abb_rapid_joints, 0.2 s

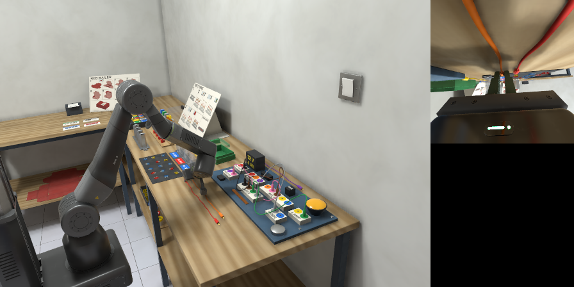R joints 1 41 87 63 66 59, 541 146 815, 8 81 -58, -100 10 0, 10. Torso joints 314. Base. Camera 52 -1012 1483, 44 81 -38, 87 -49 -6
MoveAbsJ [0.7,41.2,86.8,63.2,65.8,59.4], vmax, fine, tool0;
g_MoveTo 9.7;
Set_torso [314.3];
Set_base [0.0,0.0,0.0];

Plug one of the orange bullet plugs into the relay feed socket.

MoveAbsJ [0.4,41.4,86.8,63.3,65.5,59.4], vmax, fine, tool0;
g_MoveTo 0.0;
Set_base [0.0,0.1,0.0];
